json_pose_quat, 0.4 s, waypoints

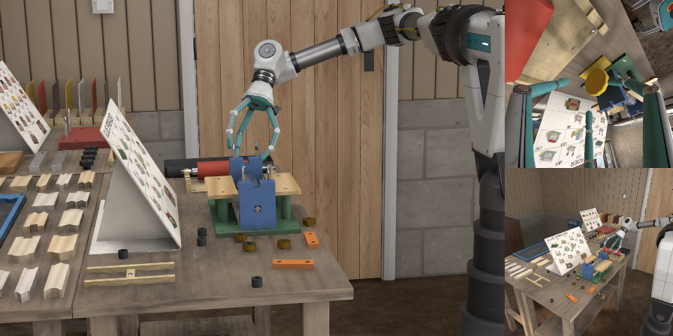R 501 -473 107, 34 51 -79, -28 85 44, 87, tips 0 -50 200, 43 25 200, -43 25 200. Base. Camera 754 1628 588, -13 -96 -24, -99 14 -2
{"arm": {"position": [0.501, -0.473, 0.107], "rotation": [0.207, -0.091, 0.940, 0.253], "gripper": 0.087, "thumb": [0.000, -0.050, 0.200], "index": [0.043, 0.025, 0.200], "middle": [-0.043, 0.025, 0.200]}, "base": [0.000, 0.000, 0.000]}

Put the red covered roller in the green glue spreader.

{"arm": {"position": [0.522, -0.576, 0.092], "rotation": [0.030, -0.004, 0.999, 0.043], "gripper": 0.088, "thumb": [0.000, -0.051, 0.200], "index": [0.044, 0.026, 0.200], "middle": [-0.043, 0.026, 0.200]}}
